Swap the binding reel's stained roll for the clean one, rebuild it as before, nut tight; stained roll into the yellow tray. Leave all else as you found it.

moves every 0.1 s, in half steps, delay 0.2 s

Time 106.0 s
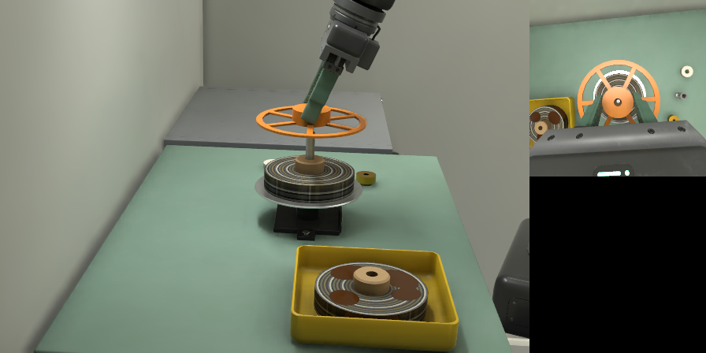C520 R516571505462592503508500600050e618472512

R502558500
R500550500
R500536500
R502518500
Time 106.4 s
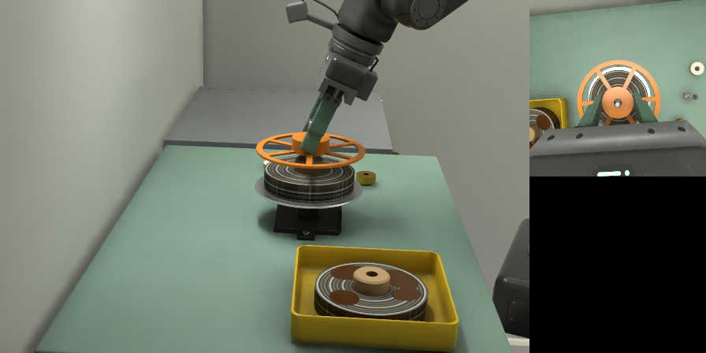C520 R516582505462592503508500600050e612472509

hold
hold
R500500500500500500512
hold
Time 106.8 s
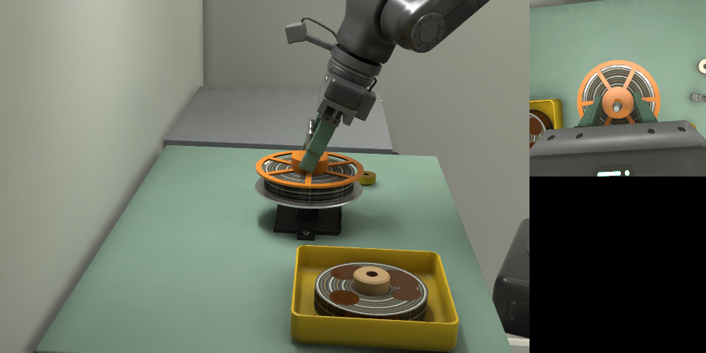C520 R516587505462592503508500600050e608472508

hold
hold
R502494502
R502476502
R500454502
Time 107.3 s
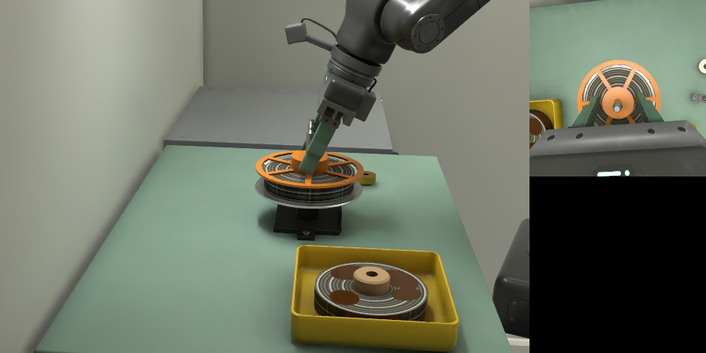C520 R516587505462592503508500600062e608472508

R500436500
R500428502
R499432510
R496444522500504498500
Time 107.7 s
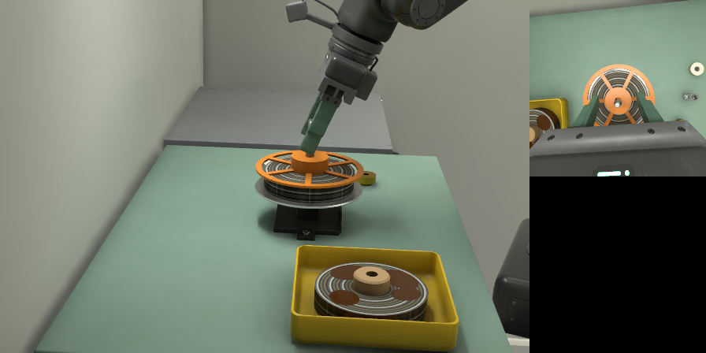C520 R516578505462592503508500600062e614472510

R491466545500512498500
R485488570500518500500
R483502592500522500500
R481510605500526500500
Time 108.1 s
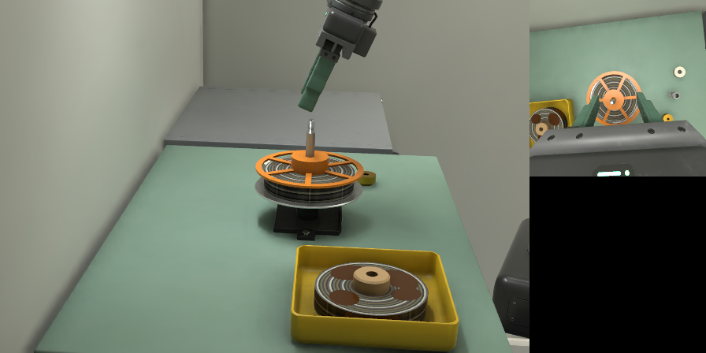C520 R515566510463593504512501599062e620472512

R479514609502528500500
R479516609502528502500
R481526607502528502500
R482540600500530500500
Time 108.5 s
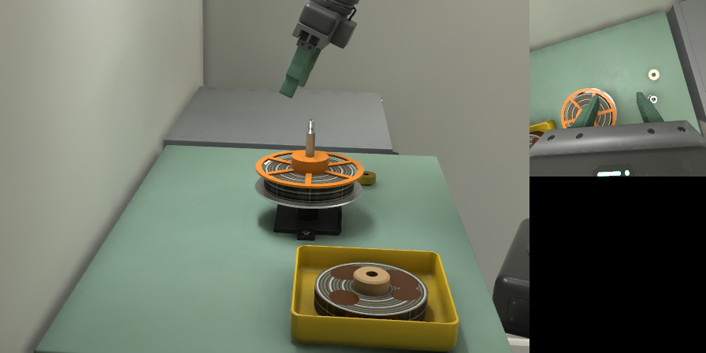C520 R510568535464593512533501595062e611472513

R483560588500526500500
R486576574502518500500
R491586551
R495588529
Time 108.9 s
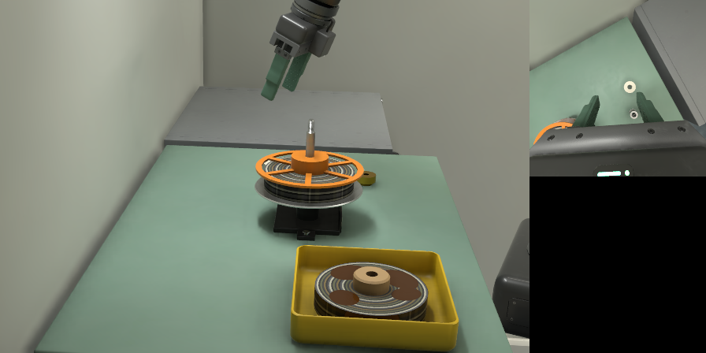C520 R507577554467593517549501587062e600474516

R499572514
R502552504
R502526500
R502508500
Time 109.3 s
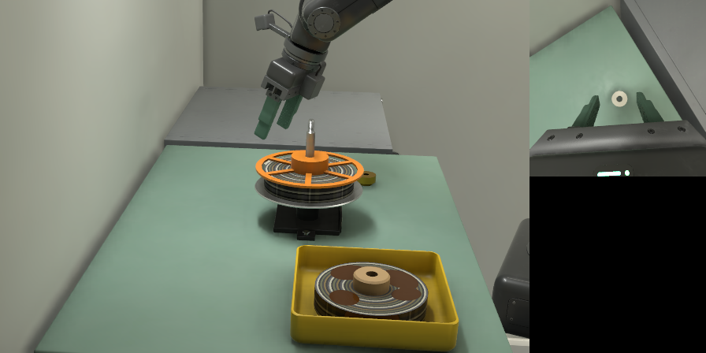C520 R505595562468593519552500585062e585478521

hold
hold
R500520500500500500492
R500540498
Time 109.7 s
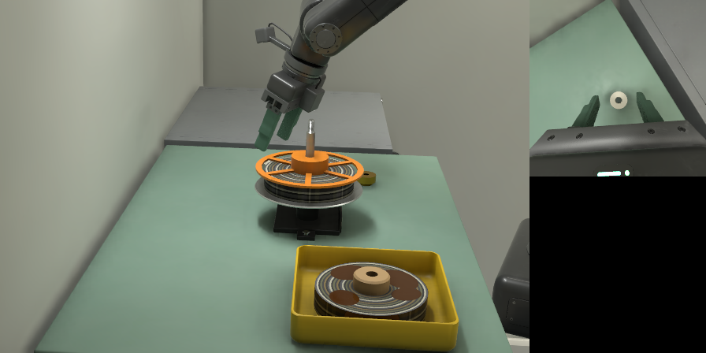C520 R505598562468593519552500585062e583479521

R500544498
R502534500
R502518500
hold
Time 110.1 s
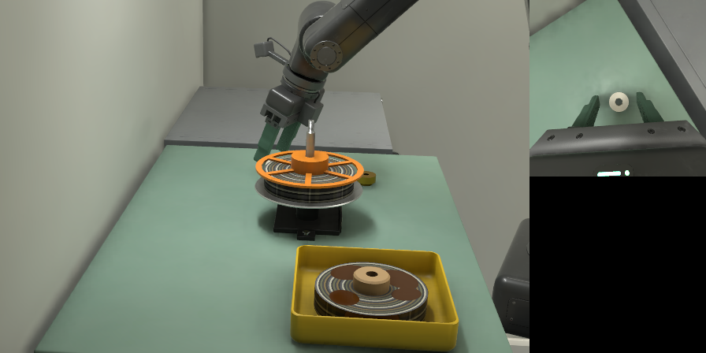C520 R505605562468593519552500585061e577481522

hold
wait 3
R502500500
R502500500500500502476
hold
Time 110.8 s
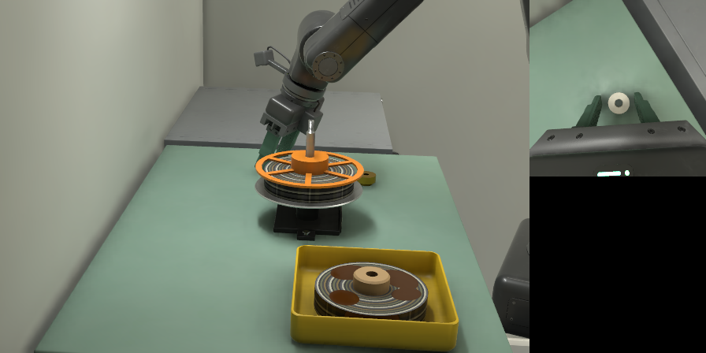C520 R505608562468593519552500585054e576482523

R502498500500500500500
hold
hold
hold
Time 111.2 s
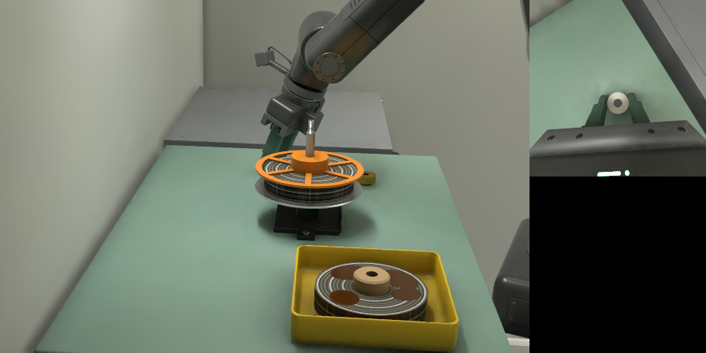C520 R505608562467593519552500585035e576482523

R502496500
R502488500
R502476500
R502448500
R500422500
R502404498
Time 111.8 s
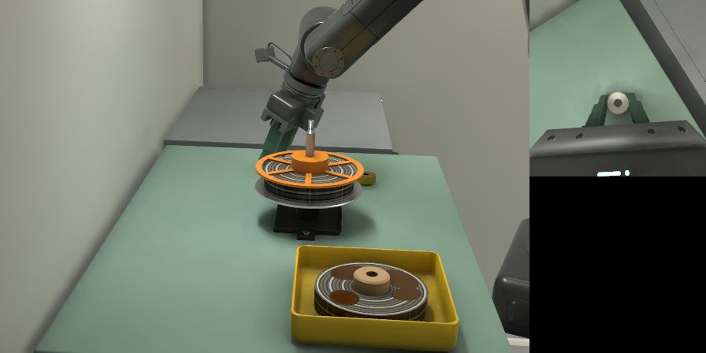C520 R505604562467593519552500585035e580480522

R503400494
R504400481
R507406467500498500500
R511418447500490500500
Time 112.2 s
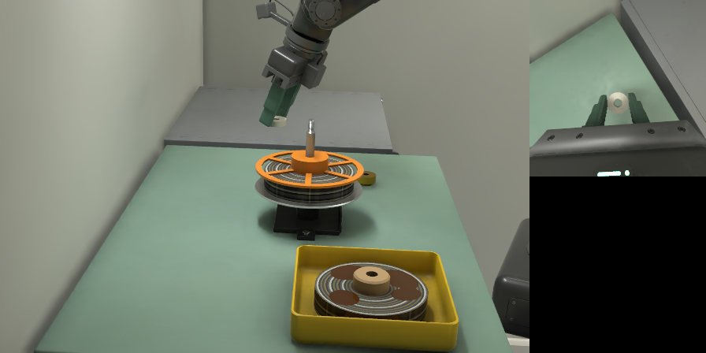C520 R506583561467592519552501585035e595475518

R513432428500482500500
R517454414500476500500
R518472406500472500500
R518486400498472500500
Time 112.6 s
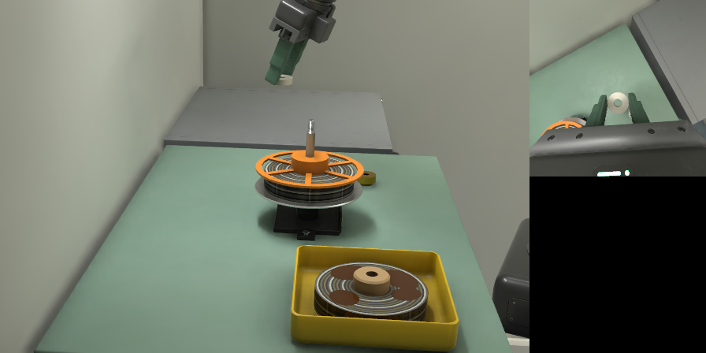C520 R508566547465592517544500590035e609472513

R520496397498474498500
R520500397498474498500
R518502400498476500500
R517506412498478500500
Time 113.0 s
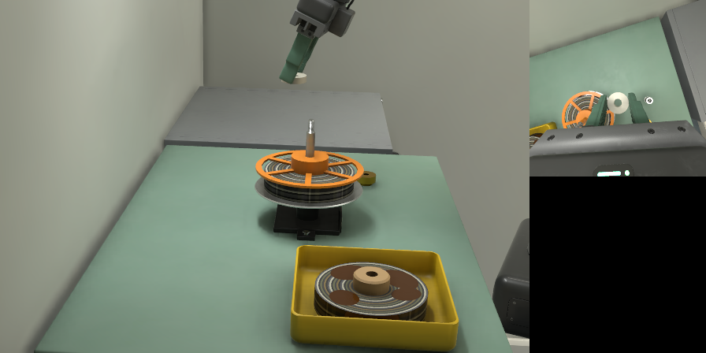C520 R511564528463592510527500596035e616472512

R514512426500480500500
R509522451500488500500
R505528473498494500500
R503520490
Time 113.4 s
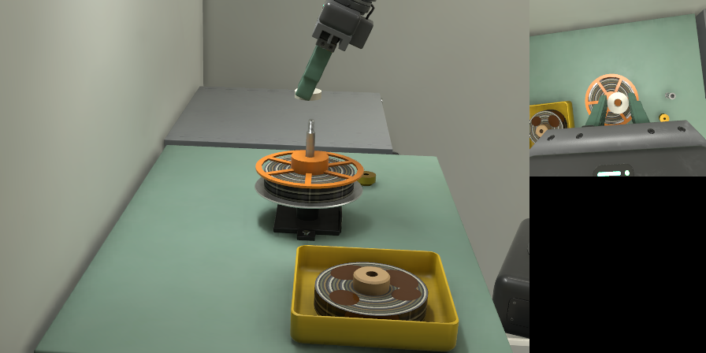C520 R515565507462592504509500600035e620472512

hold
R500500500
hold
R500500500
R500504500
